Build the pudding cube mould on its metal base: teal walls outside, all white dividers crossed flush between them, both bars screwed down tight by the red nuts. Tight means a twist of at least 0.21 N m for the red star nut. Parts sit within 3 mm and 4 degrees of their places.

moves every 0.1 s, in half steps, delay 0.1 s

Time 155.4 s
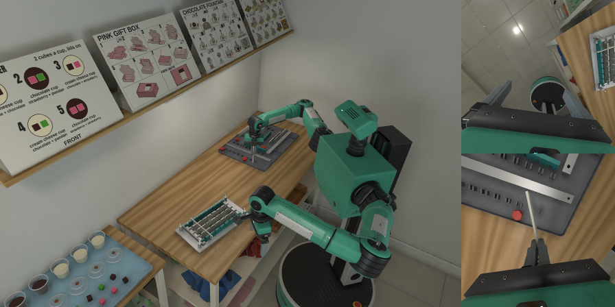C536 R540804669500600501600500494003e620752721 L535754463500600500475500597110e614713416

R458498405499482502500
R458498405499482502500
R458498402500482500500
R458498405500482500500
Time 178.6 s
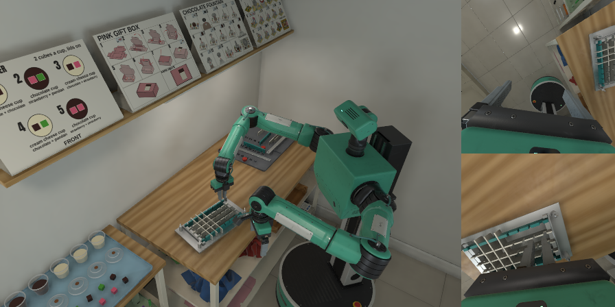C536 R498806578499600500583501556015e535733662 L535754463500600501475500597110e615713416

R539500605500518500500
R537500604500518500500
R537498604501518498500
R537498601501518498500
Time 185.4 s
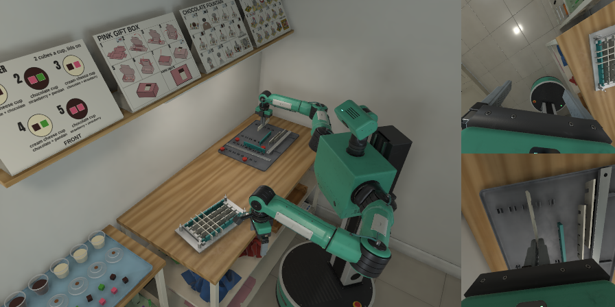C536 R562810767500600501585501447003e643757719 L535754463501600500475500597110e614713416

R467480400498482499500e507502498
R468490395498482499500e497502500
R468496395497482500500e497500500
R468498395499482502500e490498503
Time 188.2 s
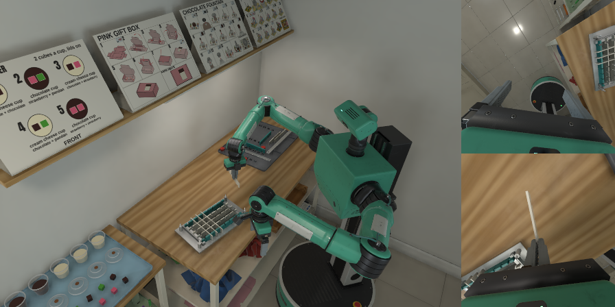C536 R512804611500600501591500540003e555735692 L535754463500600500475500597110e614713416

R467498400500482500500
R467498400499482502500
R467498400499482502500e445492408
R469498401499482502500
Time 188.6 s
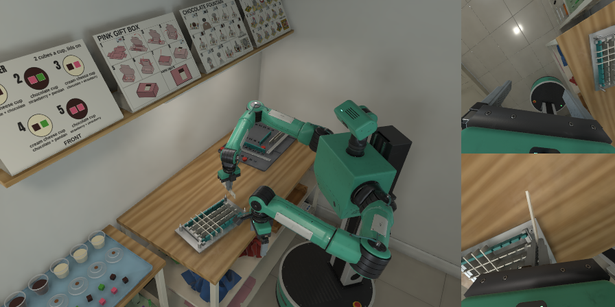C536 R505804588500600501585499553003e540734673 L535754463500600500475500597110e614713416

R469500401499482502500
R469504404499482502500
R470512412499484502500
R476516427499486502500
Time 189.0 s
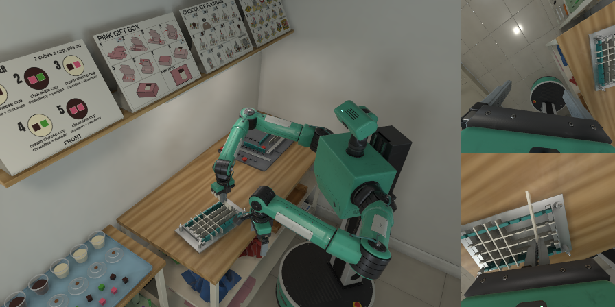C536 R498805566500600501577499564003e530734652 L535754463500600500475500597110e614713416

R487510459
R497502488
hold
hold
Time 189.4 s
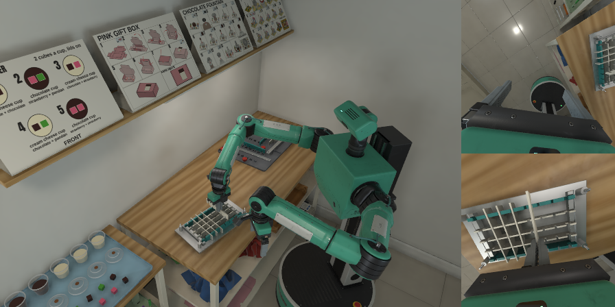C536 R495808555500600500573500569003e528736641 L535754462500600501475500597110e615713416

hold
hold
R502498504
R501500506
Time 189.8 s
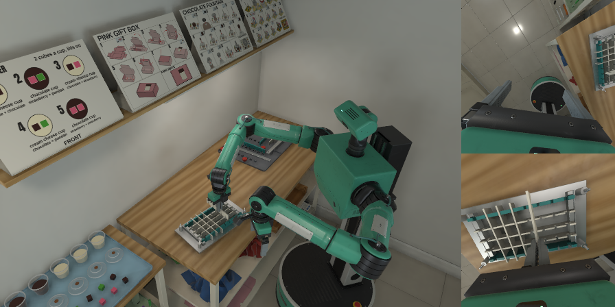C536 R495808555500600500573500569003e528736641 L535754463500600501475500597110e615713416

hold
hold
hold
R497510488500496500500
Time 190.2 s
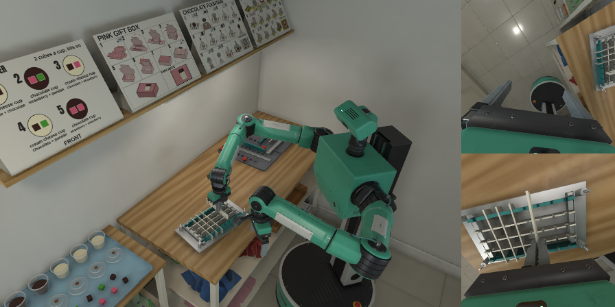C536 R495808556500600500573500569003e528736642 L535754463500600501475500597110e615713416

R493520474500494500500
R495518478
R497512490499498502500
hold
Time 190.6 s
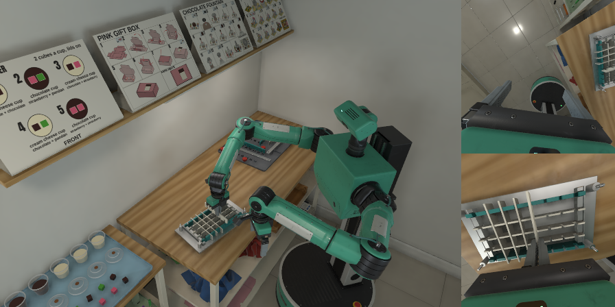C536 R493812551500600500571500571003e527738637 L535754462500600501475500597110e615713416

hold
hold
hold
hold
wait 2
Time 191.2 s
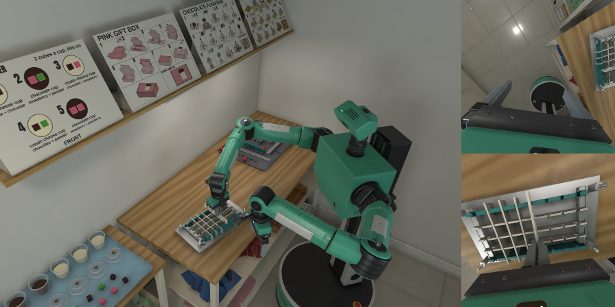C536 R493812551499600500570500571003e527738637 L535754463500600501475500597110e615713416

R503506500
R503514500502500501500
R502518501
R502518501
R503516502e499504494
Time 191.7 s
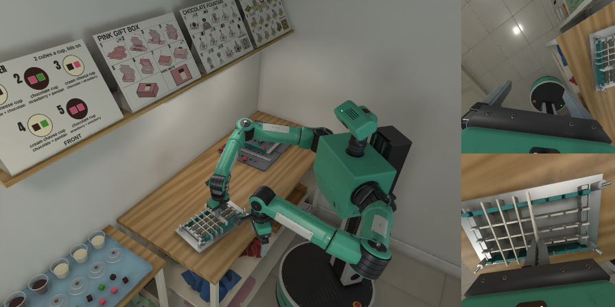C536 R493815551499600501570500571003e526740636 L535754463500600501475500597110e615713416

R503516502
R502514501
R500516503
R502516501
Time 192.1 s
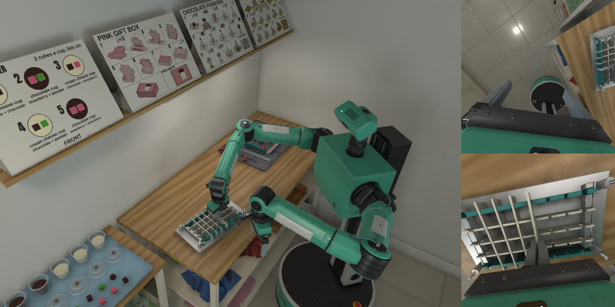C536 R493818551499600501570500571003e526741636 L535754463500600501475500597110e615713416

R502514501
R502508501
R502504501
R502502501
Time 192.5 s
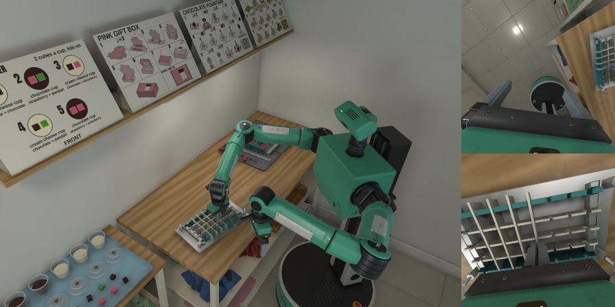C536 R493822551499600501570500571003e526742635 L535754463500600501475500597110e615713416

hold
hold
R502502501500500500512
hold
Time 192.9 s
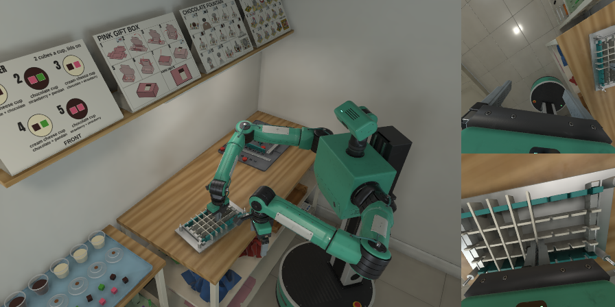C536 R493822551499600501570500571005e526743635 L535754463500600501475500597110e615713416

hold
hold
R502482501
R502456501
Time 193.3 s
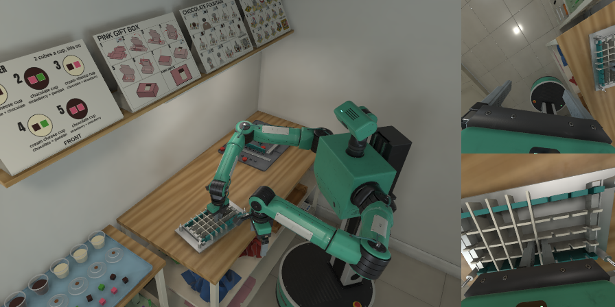C536 R493822551499600501570500571015e526743635 L535754463500600501475500597110e615713416

R506438518
R517432547500498500500
R527444572500498500505
R535468591498498499500
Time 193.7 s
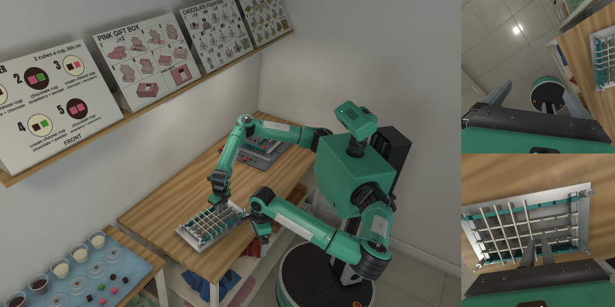C536 R495809557499600501570501572017e528737641 L535754462500600501475499597110e615713416

R537486601500496497500
R537496604501496498500e538494594
R539498602501496498500e543492590
R539498602
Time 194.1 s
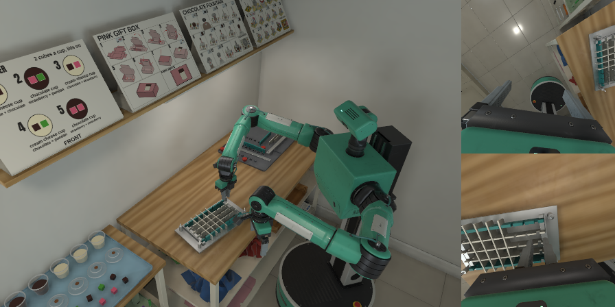C536 R503806579499600500568501573020e535734663 L535754463500600501475500597110e615713416

R539500602501496498500
R539500602
R539500602500496500500
R538498600
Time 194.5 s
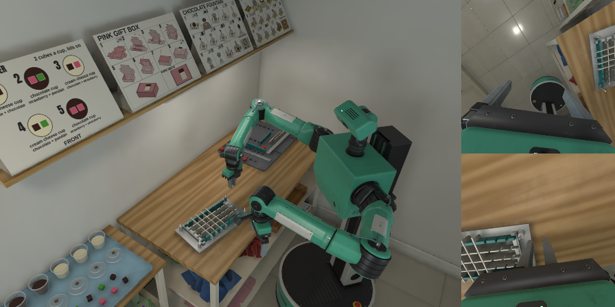C536 R511806602499600500566500575020e547735683 L535754463500600501475500597110e614713416

R538498600501496498500
R537498601501496498500
R537500601
R538498600500498500500
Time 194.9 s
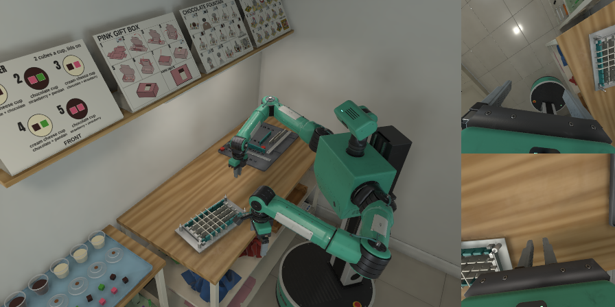C536 R518806625499600500564500577020e565738701 L535754463500600501475500597110e614713416

R538498600500496500500
R537498601501496498500
R536498600501496498500
R537498598500496500500
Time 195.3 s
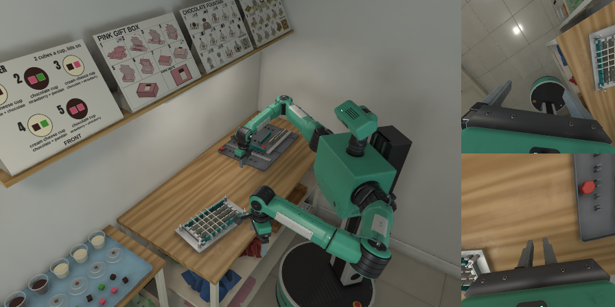C536 R526806647499600500562500579020e587743714 L535754463500600501475500597110e614713416

R537500598500496500500
R537498598e592526517
R536498600502496501500e588530511
R536498600e585526506
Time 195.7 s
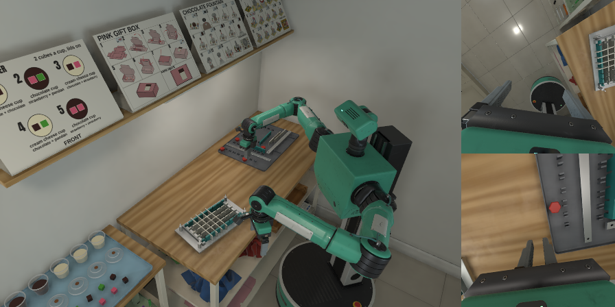C536 R534806669499600500560500580020e609748720 L535754463500600501475500597110e614713416

R538500600501498498500e582522504
R537498598501496498500
R534500599502496501500
R535506597502498501500e561510495
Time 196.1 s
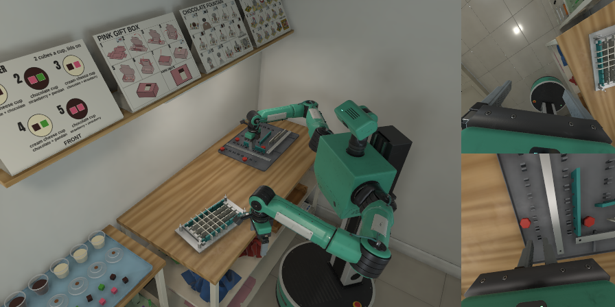C536 R541807692500600500557500582020e628754721 L535754463500600500475500597110e614713416

R536514593502498501500e552512493
R531520583500496500500e541508494
R526526567e525508494
R518528548503498500500
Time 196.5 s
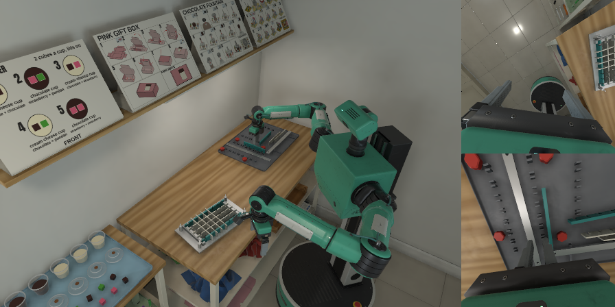C536 R548810712500600500555500583020e640756720 L535754463500600500475500597110e614713416

R512522527
R507516513
R503508505
hold
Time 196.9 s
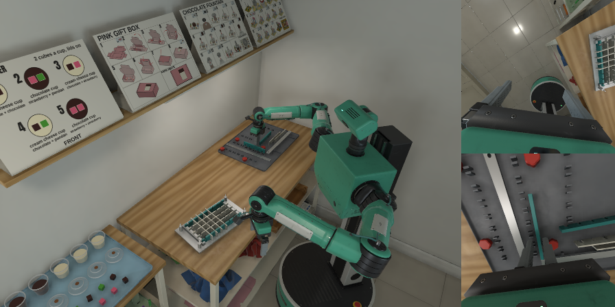C536 R550816717500600501555499584020e643757719 L535754463501600500475500597110e614713416

hold
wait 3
R502496497
R504496495
R502496497
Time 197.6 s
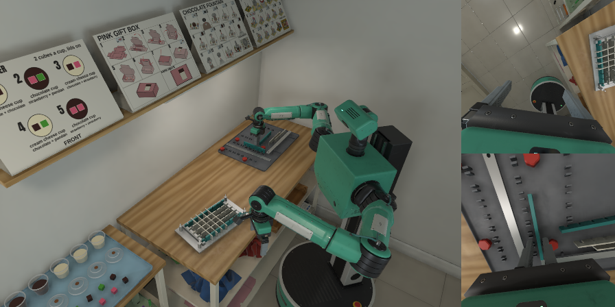C536 R550815717500600501555499584020e643757719 L535754463500600500475500597110e614713416

hold
hold
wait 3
R503518500
R503536500500502500500
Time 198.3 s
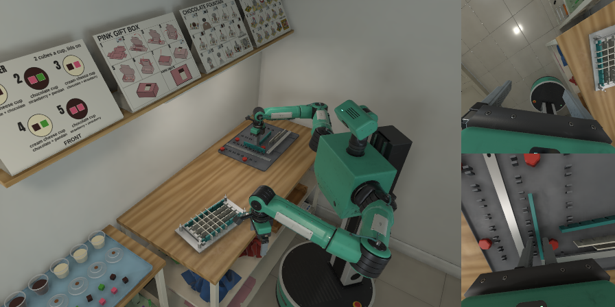C536 R550816717500600501555499584020e643756719 L535754463500600500475500597110e614713416

R503536500e494504501
R501526498e497506500
R501514498
hold
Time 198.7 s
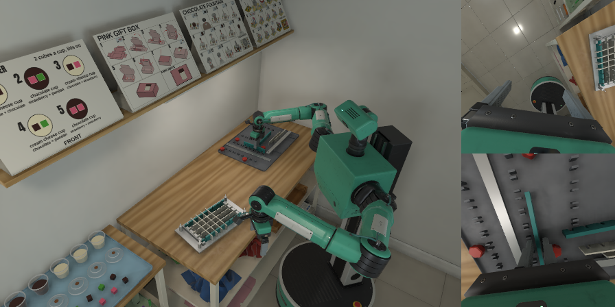C536 R550823717500600501556499583020e643757719 L535754463500600500475500597110e614713416

hold
R504496498500500500480
hold
hold
hold
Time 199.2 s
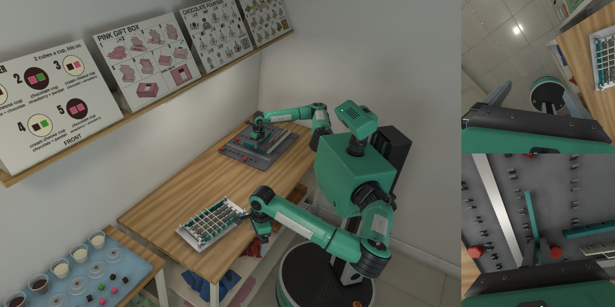C536 R550824717500600501556499583008e643757719 L535754463500600500475500597110e614713416

R501494498
R501470498
R500444497e500500500
R492426481e496500502
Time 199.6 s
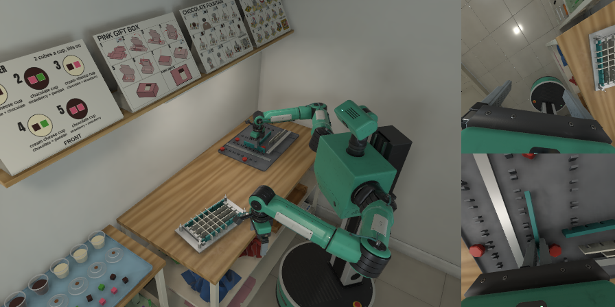C536 R550821717500600501556499583007e643756719 L535754463501600500475500597110e614713416

R484420459e476496504
R474438433500502500500e464492507
R465460416e445492508
R461478405498502499500
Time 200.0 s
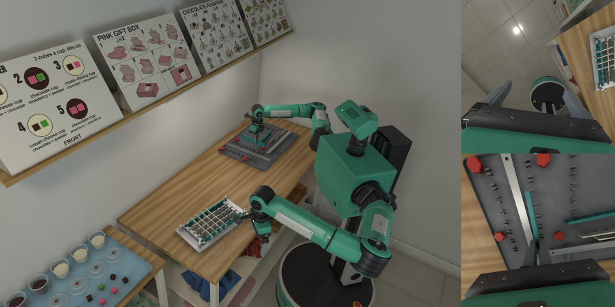C536 R546806709499600501556499583007e639756720 L535754463500600500475500597110e614713416

R460488402498504499500
R462494403
R463496402500502500500
R462498403500502500500
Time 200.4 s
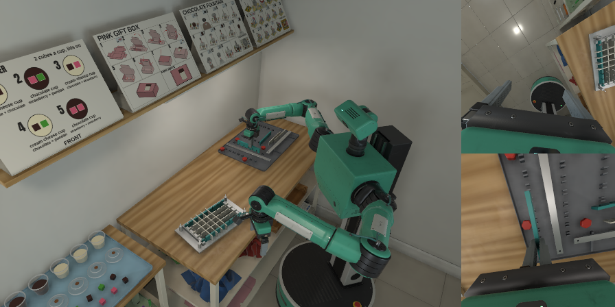C536 R537803688500600501558499581007e624752721 L535754463501600500475500597110e614713416

R460498402499504502500
R460496402
R460496402500502500500
R460498402500502500500
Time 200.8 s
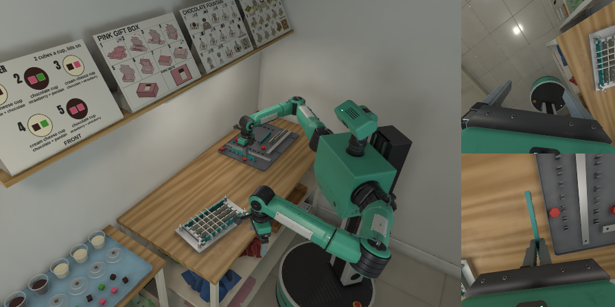C536 R528803666500600501560499580007e605747720 L535754463500600500475500597110e614713416

R462498403499504502500
R462496406e404476460
R461496405500502500500e399468450
R459498404500504500500e400470443
